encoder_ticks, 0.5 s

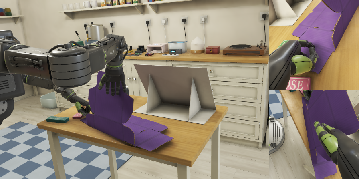R joints 73 83 -71 119 102 -74 -16, 341 -317 1019, -27 -14 -95, 57 78 -28, 31, tips 55 104 74, 27 145 95, 4 153 102, -16 144 98, -45 122 85. L joints 43 43 -77 99 60 -33 21, 420 61 804, -17 -30 -94, -79 62 -5, 0, tips 33 -78 94, 27 -109 122, 5 -40 64, -10 -38 59, -22 -38 54. Torso joints 475. Base. Camera -177 -1097 1335, 61 74 -29, 75 -66 -8
2876,2989,1235,3399,3205,1200,1864,31,55,104,74,27,145,95,4,153,102,-16,144,98,-45,122,85,2541,2538,1176,3176,2728,1678,2286,0,33,-78,94,27,-109,122,5,-40,64,-10,-38,59,-22,-38,54,475,0,0,2048

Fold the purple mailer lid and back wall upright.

2882,2804,1175,3242,3092,1240,1952,30,55,104,74,27,145,95,5,154,102,-18,146,96,-38,124,82,2545,2529,1169,3165,2732,1659,2287,0,33,-78,94,26,-104,124,5,-40,64,-10,-38,59,-22,-37,54,475,0,0,2048
